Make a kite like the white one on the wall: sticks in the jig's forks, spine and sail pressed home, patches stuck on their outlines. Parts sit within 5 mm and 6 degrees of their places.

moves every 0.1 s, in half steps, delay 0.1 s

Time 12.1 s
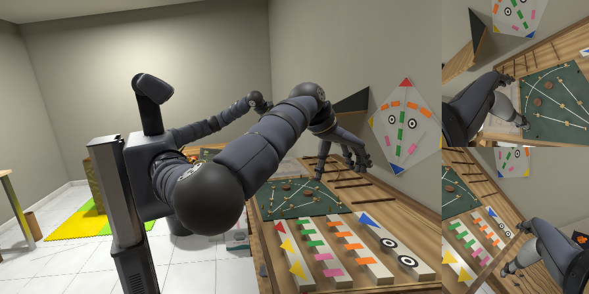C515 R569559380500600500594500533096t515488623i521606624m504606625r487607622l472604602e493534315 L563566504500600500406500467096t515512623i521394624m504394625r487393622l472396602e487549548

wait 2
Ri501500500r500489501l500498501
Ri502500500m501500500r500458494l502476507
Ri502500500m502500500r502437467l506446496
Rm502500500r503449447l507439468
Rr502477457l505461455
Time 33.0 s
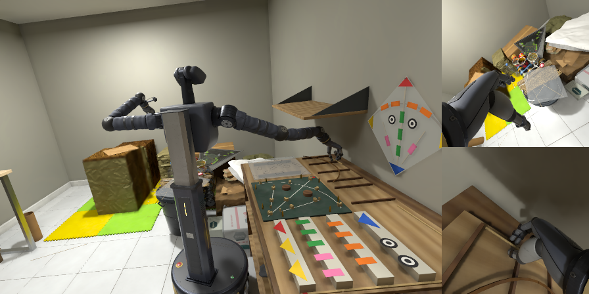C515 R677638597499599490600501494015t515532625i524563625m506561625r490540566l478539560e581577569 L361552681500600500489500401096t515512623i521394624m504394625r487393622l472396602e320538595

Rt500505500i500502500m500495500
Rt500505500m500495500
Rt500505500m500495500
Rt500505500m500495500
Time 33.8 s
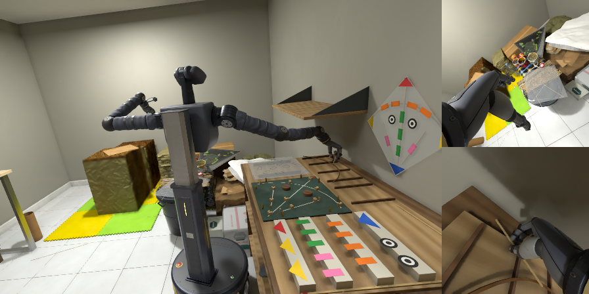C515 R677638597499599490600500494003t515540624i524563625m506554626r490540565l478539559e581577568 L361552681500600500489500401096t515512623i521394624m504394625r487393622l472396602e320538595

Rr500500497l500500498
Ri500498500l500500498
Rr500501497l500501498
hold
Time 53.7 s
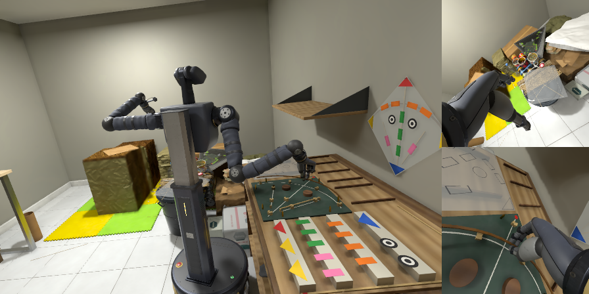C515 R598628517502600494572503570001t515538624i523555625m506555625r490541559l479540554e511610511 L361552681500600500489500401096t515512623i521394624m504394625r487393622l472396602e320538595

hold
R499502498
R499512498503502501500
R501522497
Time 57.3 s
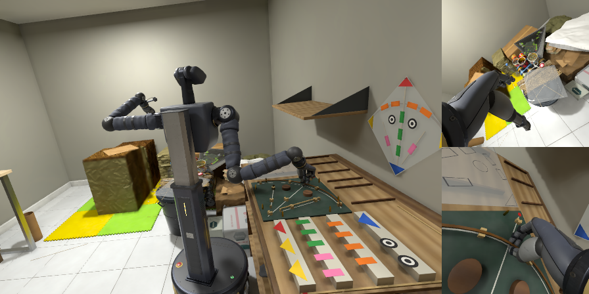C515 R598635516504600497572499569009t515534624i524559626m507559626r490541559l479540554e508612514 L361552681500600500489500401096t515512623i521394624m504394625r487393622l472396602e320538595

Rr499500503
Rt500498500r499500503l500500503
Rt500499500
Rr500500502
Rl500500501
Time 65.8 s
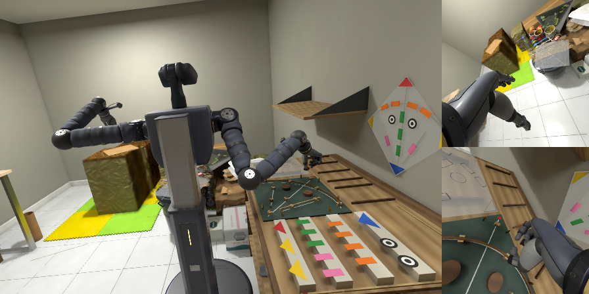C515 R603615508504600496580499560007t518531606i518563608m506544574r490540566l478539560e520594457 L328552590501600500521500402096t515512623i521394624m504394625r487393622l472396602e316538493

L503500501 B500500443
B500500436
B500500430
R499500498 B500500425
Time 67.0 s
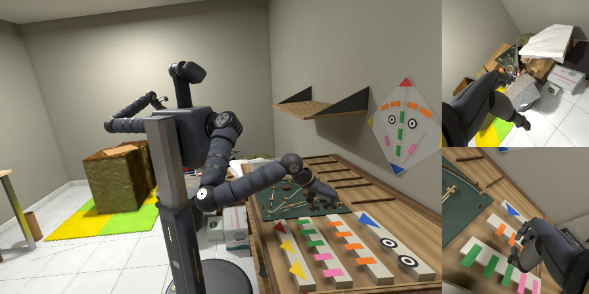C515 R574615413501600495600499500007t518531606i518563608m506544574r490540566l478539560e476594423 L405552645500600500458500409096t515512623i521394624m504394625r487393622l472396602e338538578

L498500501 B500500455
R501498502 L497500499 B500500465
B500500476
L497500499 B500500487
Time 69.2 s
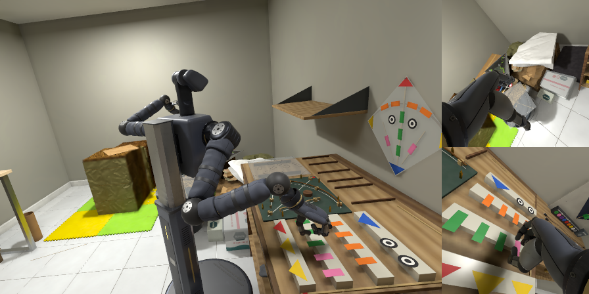C515 R563623399501600495599499487007t518531606i518563608m506544574r490540566l478539560e467603420 L421561650500600500447500415096t515512623i521394624m504394625r487393622l472396602e347547589

R557506459488554503500
R565506453486562504500
R568506451485564506500
R568506451485564506500
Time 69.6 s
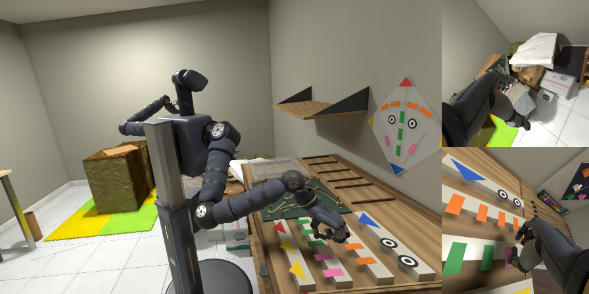C515 R576624390494599487586498448007t518531606i518563608m506544574r490540566l478539560e487607416 L421561650500600500447500415096t515512623i521394624m504394625r487393622l472396602e347547589

R568506451486564508500
R569506448487564510500
R571504447488564512500
R570506449491564512500
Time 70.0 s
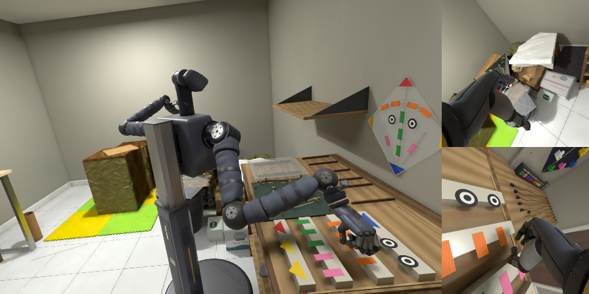C515 R590626379481597484553497415007t518531606i518563608m506544574r490540566l478539560e513604413 L421561650500600500447500415096t515512623i521394624m504394625r487393622l472396602e347547589

R565506453491560512500
R560504456493554511500
R549508462494546510500
R539516468496538509500
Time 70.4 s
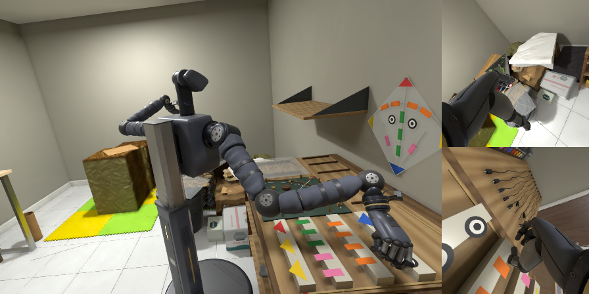C515 R603627369467594491514495401007t518531606i518563608m506544574r490540566l478539560e540593416 L422561649500600500447500415096t515512623i521394624m504394625r487393622l472396602e347547589

R522514478499524505500 L500500500
R506504490498510501500
L500500500
hold
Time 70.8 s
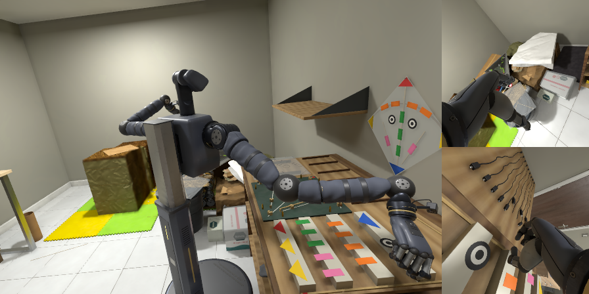C515 R606629365462592495499494400007t518531606i518563608m506544574r490540566l478539560e547588418 L422561650500600500447500415096t515512623i521394624m504394625r487393622l472396602e347547589

R501500502 L498500501
R504518502
R502540503 L500500500
R499554503
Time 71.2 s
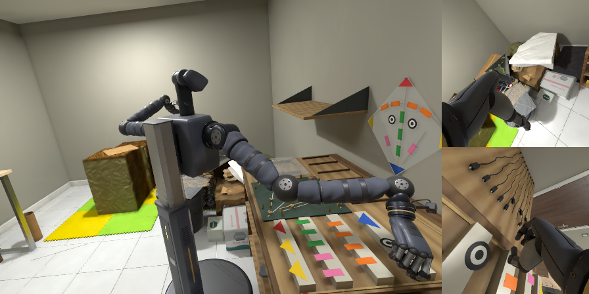C515 R606630365463593494499494400007t518531606i518563608m506544574r490540566l478539560e548588419 L421561650500600500447500415096t515512623i521394624m504394625r487393622l472396602e347547589

R501554502
R500542500
R500526500
R500514500
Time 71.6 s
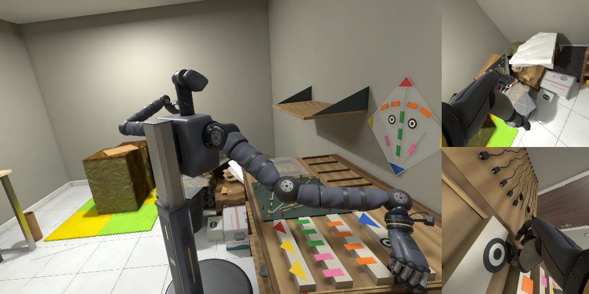C515 R607641366462593495500494400007t518531606i518563608m506544574r490540566l478539560e549591421 L422561650500600500447500415096t515512623i521394624m504394625r487393622l472396602e347547589

hold
hold
hold
Rt500504501i500495500
Ri501495500
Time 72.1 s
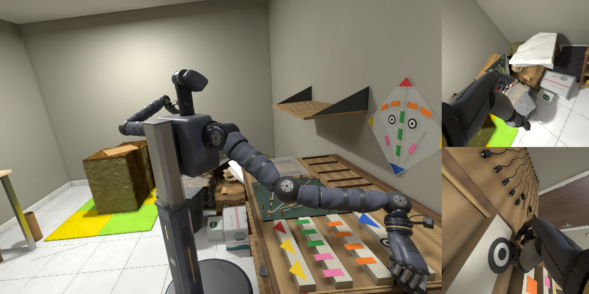C515 R607642366463593494500494400007t517531606i518563608m506544574r490540566l478539560e549591422 L421561650500600500447500415096t515512623i521394624m504394625r487393622l472396602e347547589

Ri501495500
Rt501502500i501495500
R499502498t501502500i501495500
Ri500495500
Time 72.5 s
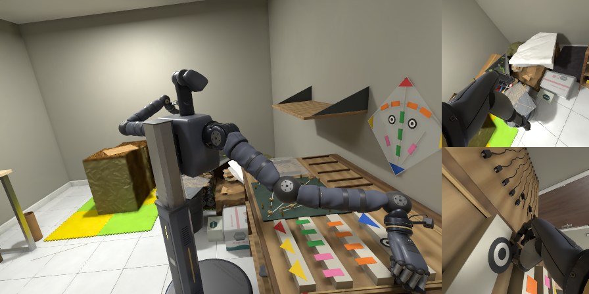C515 R607642366463593494500494400000t517535606i519557608m506544574r490540566l478539560e549591422 L421561650500600500447500415096t515512623i521394624m504394625r487393622l472396602e347547589

Rt500502500i500496500
Rt500503500i499500500
Rt500499500i500499500
R498502501t501501498i501497498m500500499r500500499l501500499
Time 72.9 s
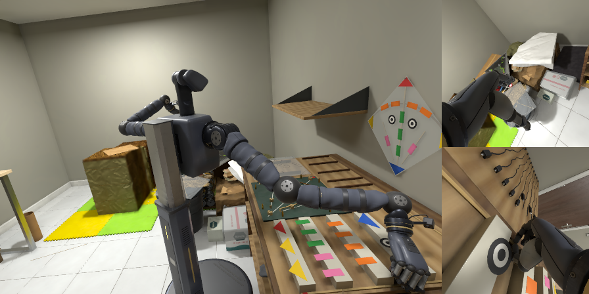C515 R607642366463593494500494400000t517537607i519554608m506544574r490540566l478539560e549591422 L421561650500600500447500415096t515512623i521394624m504394625r487393622l472396602e347547589

Rt501503497i501494497m500500497r500500497l501500497
Rt501505497
Ri501494497m500500497r500500497l501500497
Rm500500497r500500497l501500497
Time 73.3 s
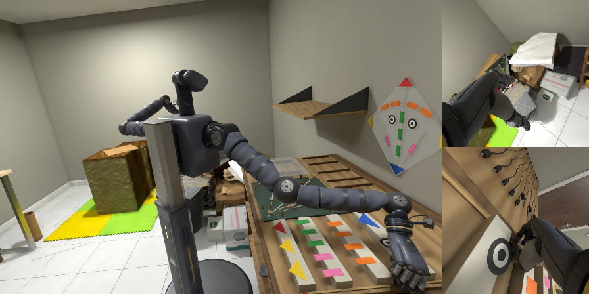C515 R606642366463593494500494400000t518536606i519553607m506544572r490540564l479539557e549591422 L421561649500600500447500415096t515512623i521394624m504394625r487393622l472396602e347547589

Rm500500497r500500497
Rm500500497r500500497l500500498
Rm500500497r500500497l500500498
hold
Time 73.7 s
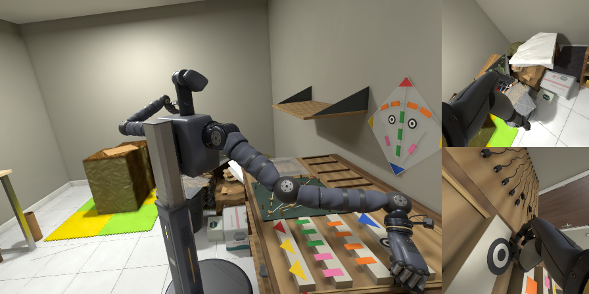C515 R606642366463593494499494400000t518536606i519553608m507544568r490540560l479539554e549591422 L421561650500600500447500415096t515512623i521394624m504394625r487393622l472396602e347547589

Rm500500497r500501498l500501498
hold
hold
R500498500m500501498r500501499l500501499
R500496500501500497500
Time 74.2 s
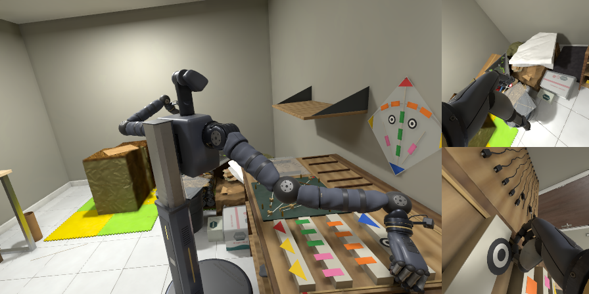C515 R606642366463593494499494400000t518536606i519553608m507544564r490540558l479540552e549591422 L421561650500600500447500415096t515512623i521394624m504394625r487393622l472396602e347547589

R501490497501500490500t500505498l500501499
R500486496503498482500t500503499i500497499r499501499e466510481
R497484495504498472500t500502499m500500502r499501500l500500501
R493482492506500466500r500501501 L500500500
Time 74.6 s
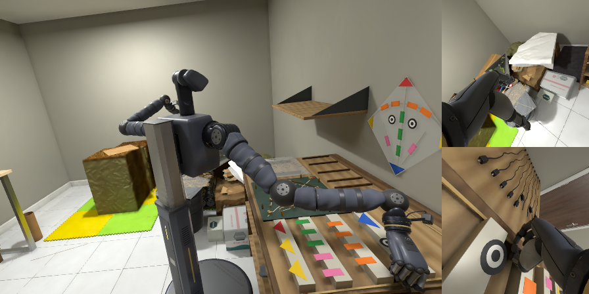C515 R607640365472596496500496400000t518536606i519553608m507545563r490542557l478541551e545593420 L422561650500600500447500415096t515512623i521394624m504394625r487393622l472396602e347547589

R494480494505500465500m500499503r500500502l501499502
R495476496504500467500t500503499
R496474498503500477500
R499470498504500486500
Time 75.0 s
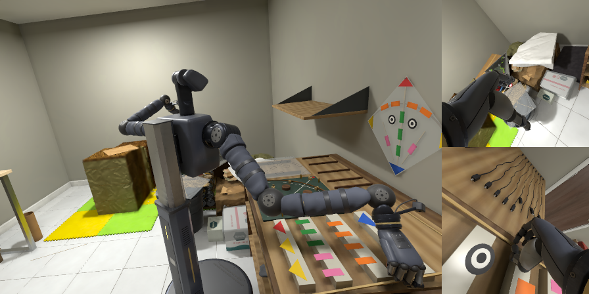C515 R607636364496600499499499400000t517536606i519553608m507544566r490542559l479541553e534599417 L422561650500600500447500415096t515512623i521394624m504394625r487393622l472396602e347546589

R500470500
R501472502 L499500498
R501482502
hold
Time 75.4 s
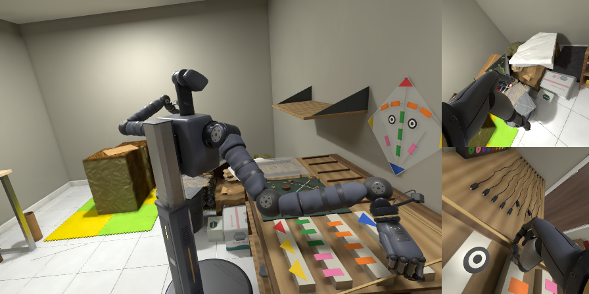C515 R607630364500600500499500400000t517536606i519553608m507544566r490542559l479540553e532599416 L422561649500600500447500415096t515512623i521394624m504394625r487393622l472396602e347546589

R500500500
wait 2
R501498502499500505500
R503494501498500513500
R503488501498500520500
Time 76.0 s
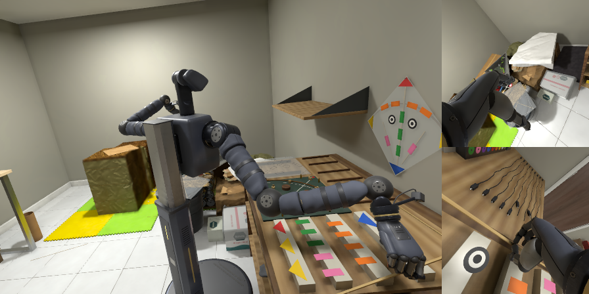C515 R607629364498600500499500400000t517536606i519553608m507544566r490542559l479540553e533599416 L421561649500600500447500415096t515512623i521394624m504394625r487393622l472396602e347546589

R503486501498500524500
R503486501498498524500
R502488499499500522500
R502492499
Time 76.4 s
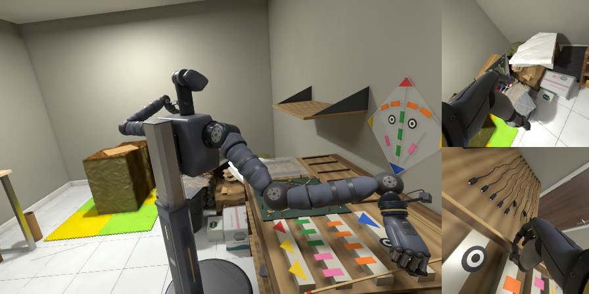C515 R607627364482598498500498400000t517536606i519553608m507544566r490542559l479540553e539593415 L422561649500600500447500415096t515512623i521394624m504394625r487393622l472396602e347546589

R500496500500500504500
hold
R500500500
hold
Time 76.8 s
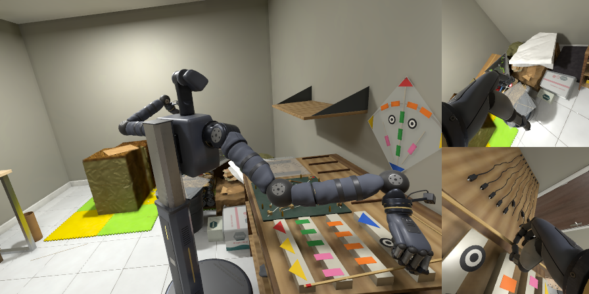C515 R607626364477597498500498400000t517536606i519553608m507544566r490542559l479540553e542590415 L422561649500600500447500415096t515512623i521394624m504394625r487393622l472396602e347546589

R499500503500498500500
R496498516500484500500
R490494534500468500500e452528489
R482488552500454500500e431536485 L498500501
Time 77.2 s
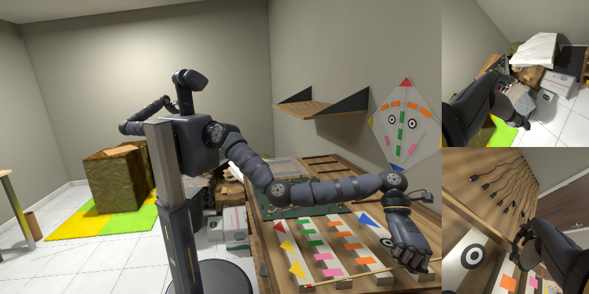C515 R607626366477597497504498400000t517536606i519553608m507544566r490542559l479540553e540591415 L422561649500600500447500415096t515512623i521394624m504394625r487393622l472396602e347546589

R479486563500444500500t501504498i501496498m500500501r500500501l500500501e423538487
R478486569500438500500r500501500e422534490
R478488569500436500500t501505498i501495497m500501499r500501499l500501499
R478490569500436500500m500501498r500501498
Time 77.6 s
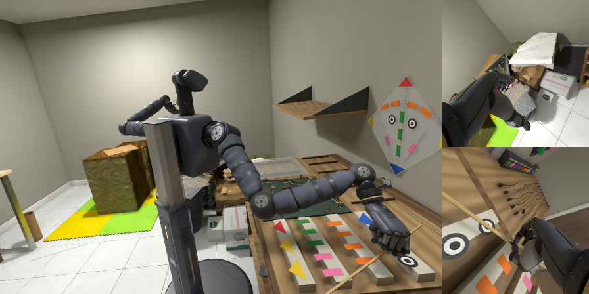C515 R603623378480597488542498409000t517536606i519553608m507544567r490542559l478540554e525599412 L421561650500600500447500415096t515512623i521394624m504394625r487393622l472396602e347547589

R479490570500436500500t501506497i501494496m500501497r500501498l500501498
R479490570501436502500t501507496r500501498
R478492569501436502500l500500499e440502493
R478494569500438500500m500500499e439498492
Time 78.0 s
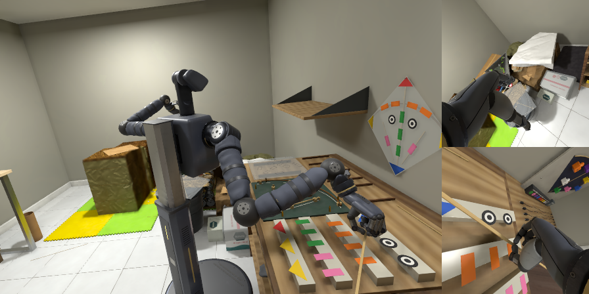C515 R598621393487597479579498439000t517536607i519553608m507545564r490543557l478542552e510603412 L421561649500600500447500415096t515512623i521394624m504394625r487393622l472396602e347547589

R479496570500438500500
R479498570500436500500
R478500569501436502500
R476502570501436502500
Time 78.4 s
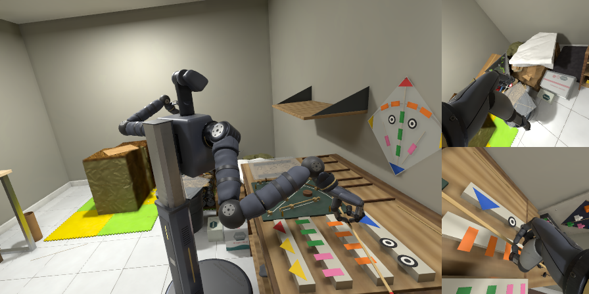C515 R594620407498597474598497481000t518536607i519553608m507545563r490543556l478542551e498602410 L421561649500600500447500415096t515512623i521394624m504394625r487393622l472396602e347547589

R477502571502436499500
R477502571502436499500
R478502569502436499500e479504508
R478502569500436500500e489508509
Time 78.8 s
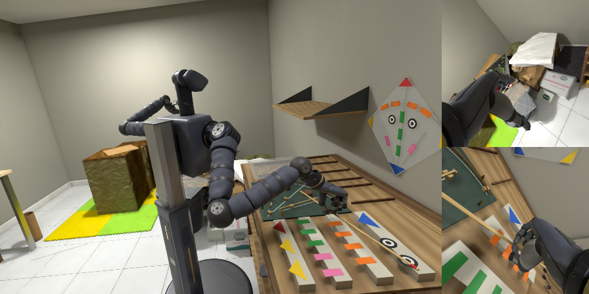C515 R589620423509597476596498527000t518536607i519553608m507545563r490543556l478542551e489600409 L421561650500600500447500415096t515512623i521394624m504394625r487393622l472396602e347547589

R479502570500436500500e496498500
R477502571501436502500
R477502571501438502500e511500498
R477502571502438499500e519516509
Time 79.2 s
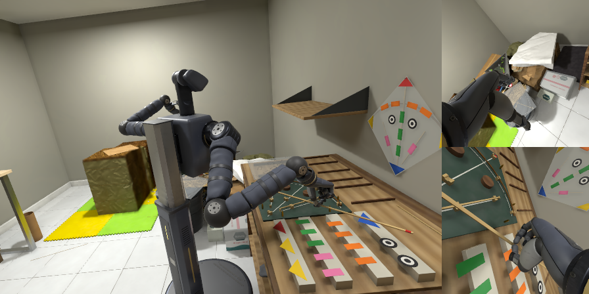C515 R585620438519596482573498568000t518536607i519553608m507545563r490543556l478542551e488599409 L421561650500600500447500415096t515512623i521394624m504394625r487393622l472396602e347547589

R480502572502436499500e527510503
R478502573500436500500e534494491
R477502571500436500500e541488487
R477502571500436500500i501495497e547488489
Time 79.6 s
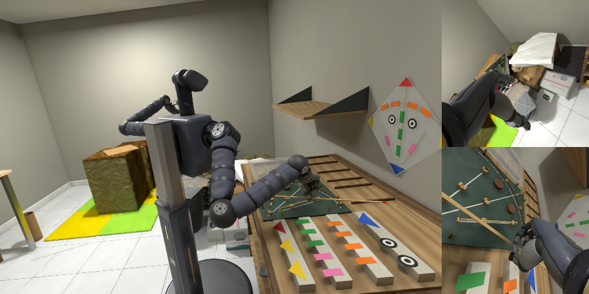C515 R579620456526596494529498596000t518536607i519553608m507545563r490543556l478542551e495600409 L421561650500600500447500415096t515512623i521394624m504394625r487393622l472396602e347547589

R478502573501436502500
R479500575501438502500i501494497
R479500575500438500500
R478502573502436499500
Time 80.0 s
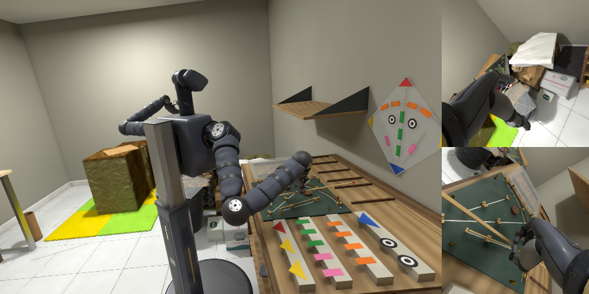C515 R575621470526596505488498599000t518536607i519553608m507545563r490543556l478542551e505598407 L421561649500600500447500415096t515512623i521394624m504394625r487393622l472396602e347547589

R478504573502438499500
R481514567500444500500
R484524556500454500500
R491536533501472502500
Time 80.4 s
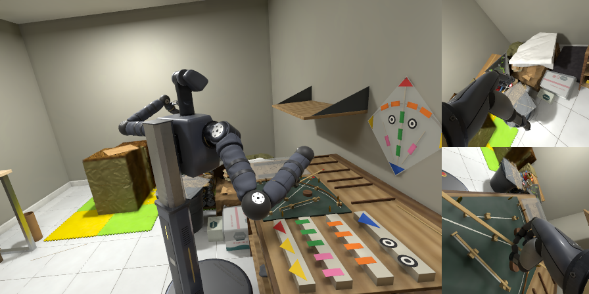C515 R571622486522596516446498584000t517536607i519553608m507545563r490543556l478542551e521594408 L421561650500600500447500415096t515512623i521394624m504394625r487393622l472396602e347547589

R497540511
R498528501i501495497
R497510499502500499500t501505497i501497498
R500500500t501504498i501498499m500500502r500499501l501500501
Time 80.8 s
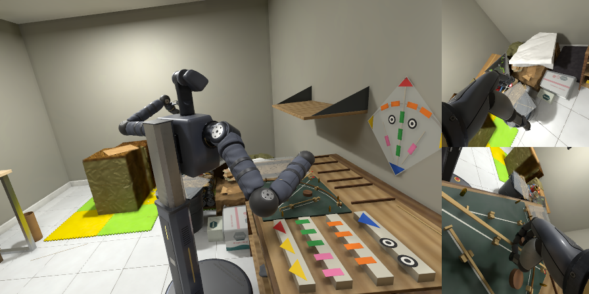C515 R569629491519596519436498576000t517536607i519553608m507545563r490543556l478542551e526594409 L421561650500600500447500415096t515512623i521394624m504394625r487393622l472396602e347547589

Rr500499502
Rm500499503l501499502
Rr500499502
hold
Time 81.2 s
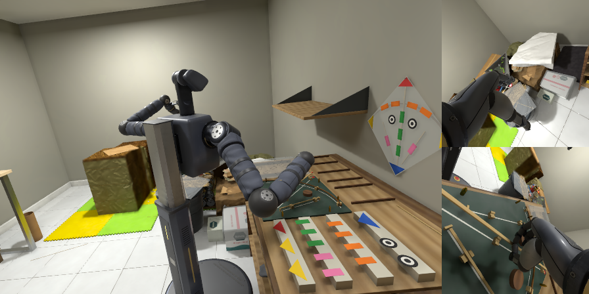C515 R569629491519596519435498576000t518537606i520553608m507544566r490542558l479541553e525594409 L421561650500600500447500415096t515512623i521394624m504394625r487393622l472396602e347547589

R502500499
hold
hold
hold
R500512500502500499500
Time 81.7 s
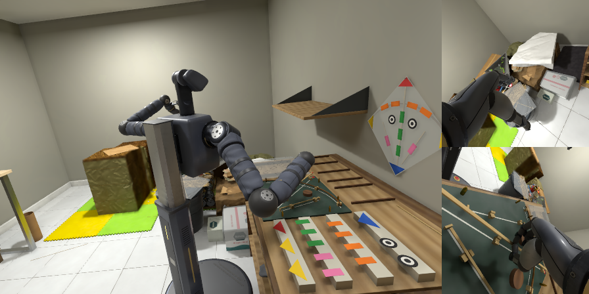C515 R570629491520596519435498576000t518537606i520553608m507544566r490542559l479540553e525594409 L421561650500600500447500415096t515512623i521394624m504394625r487393622l472396602e347547589

R499526503502498496500
R499530503
R500524500
R500518500
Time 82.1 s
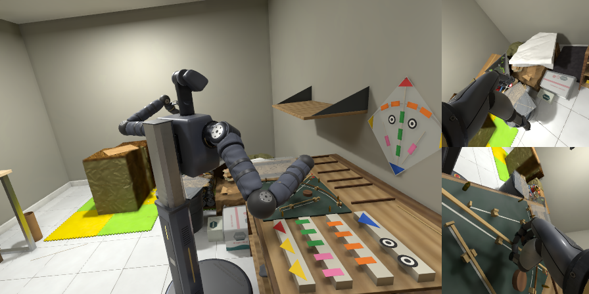C515 R570633491521596521435498576000t518537606i520553608m507544566r490542559l479540553e524596410 L421561650500600500447500415096t515512623i521394624m504394625r487393622l472396602e347547589

R500512500
R500506500
hold
hold
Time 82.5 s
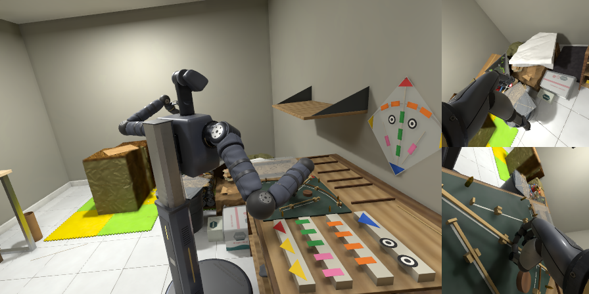C515 R570636491521596521435498576000t518537606i520553608m507544566r490542559l479540553e523596410 L421561650500600500447500415096t515512623i521394624m504394625r487393622l472396602e347547589

hold
Rt500502499i500499499
Rt500499500i500499500
Rt500498500i500502500
Rt500497500i500503500
Rt500494500i499509500m500500502r500500501l500500501
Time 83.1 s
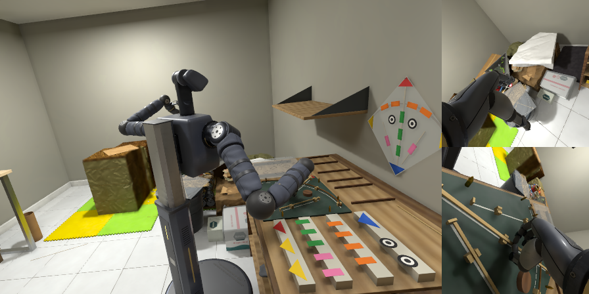C515 R570636491521596521435498576000t518536606i520553608m507544566r490542559l479540553e523596410 L421561650500600500447500415096t515512623i521394624m504394625r487393622l472396602e347547589

Rt500495501i499509500m500500505r500500502
Rt500497500m500500506l500499502
Ri499503500m500500505r500500502
Rr500500502l500500502
